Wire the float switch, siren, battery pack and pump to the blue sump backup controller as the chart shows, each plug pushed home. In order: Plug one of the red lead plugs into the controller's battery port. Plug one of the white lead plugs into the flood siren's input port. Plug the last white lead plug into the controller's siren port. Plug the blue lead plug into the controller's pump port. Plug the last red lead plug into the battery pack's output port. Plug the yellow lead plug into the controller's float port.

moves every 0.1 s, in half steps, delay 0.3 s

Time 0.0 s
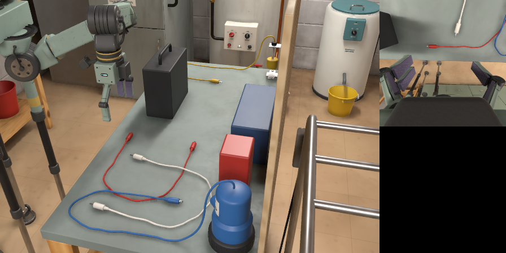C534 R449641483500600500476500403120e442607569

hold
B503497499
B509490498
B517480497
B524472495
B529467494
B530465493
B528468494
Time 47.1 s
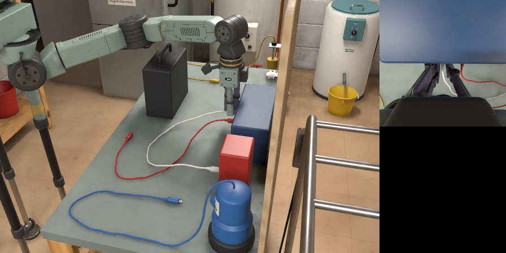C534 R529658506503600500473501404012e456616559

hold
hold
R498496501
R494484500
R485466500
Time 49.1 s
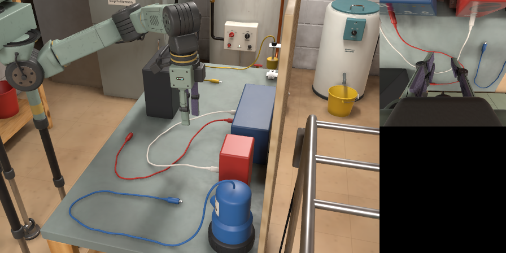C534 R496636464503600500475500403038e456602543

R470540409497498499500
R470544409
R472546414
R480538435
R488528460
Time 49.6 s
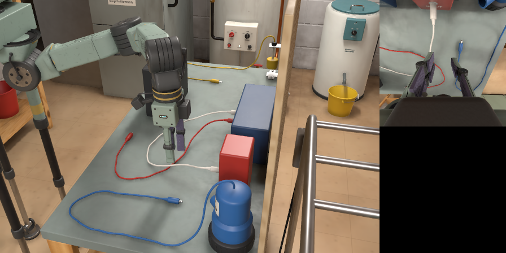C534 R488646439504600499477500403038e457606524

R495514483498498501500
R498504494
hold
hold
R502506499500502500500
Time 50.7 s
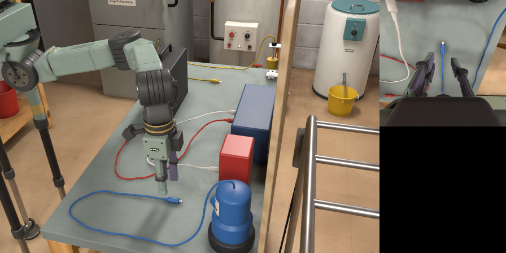C534 R484657426503600499476500403038e457612512

R500524500
R501510502
hold
hold
R500500500500500500462
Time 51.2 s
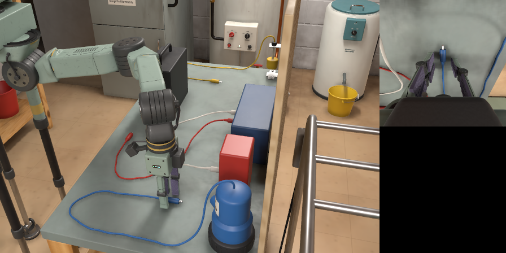C534 R485668426503600499474500403038e458617513

hold
hold
hold
hold
hold
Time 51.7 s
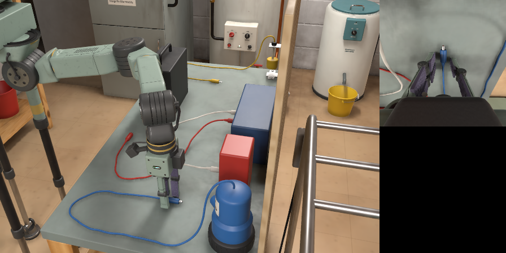C534 R485668426503600499474500403029e458617513

hold
hold
hold
hold
R496484501
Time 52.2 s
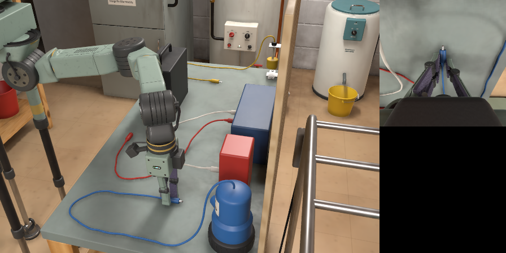C534 R485668426503600499474500403012e458617513

R491464506
R493434516
R500414528
R514408540
R525412550
R537422560
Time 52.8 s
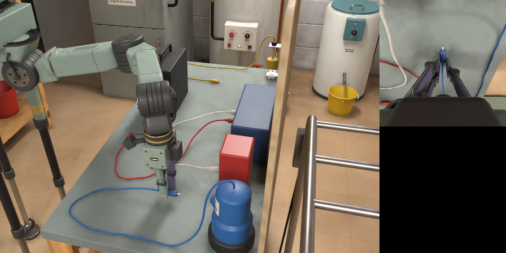C534 R484661428504600499474500403012e458613515

R542434567502502499500
R548450576
R551464583
R553482589
R554496590
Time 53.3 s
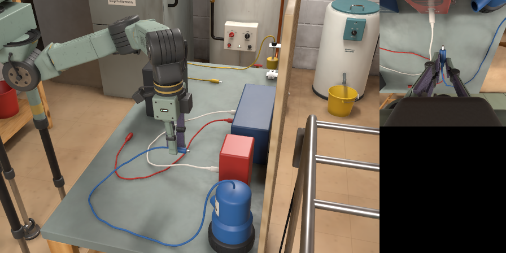C534 R491639442504600499474500404012e456603523

R551514589
R547532585
R543550580
R540564577
R533572566
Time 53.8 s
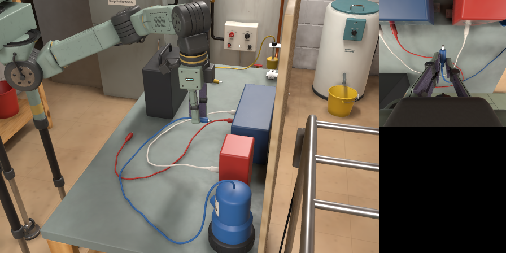C534 R504635465504600499473500404012e456602538

R531576556
R525562535
R521542520
R513520506
hold
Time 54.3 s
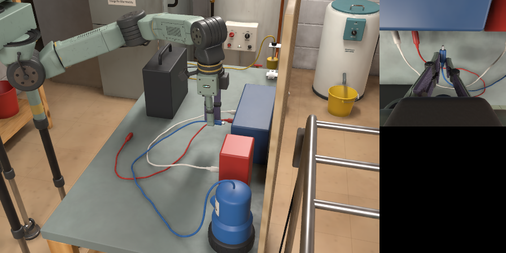C534 R514652483504600499473500404012e457611553

hold
hold
hold
hold
R508498499501502502500
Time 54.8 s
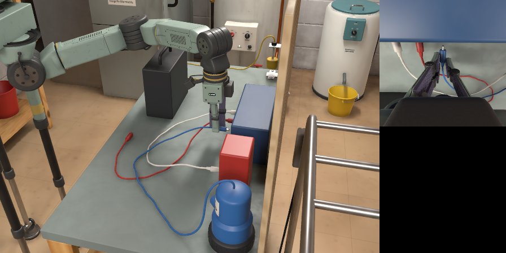C534 R517658486504600499473500404012e457614554

R516498496
R519500494
R519502494
R519500494
R521500494
R521500494
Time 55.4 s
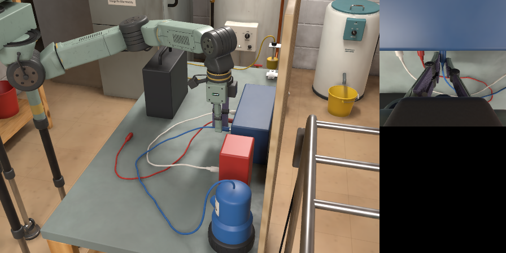C534 R520657485503600499472500404012e458614551

R517502495
hold
hold
hold
hold
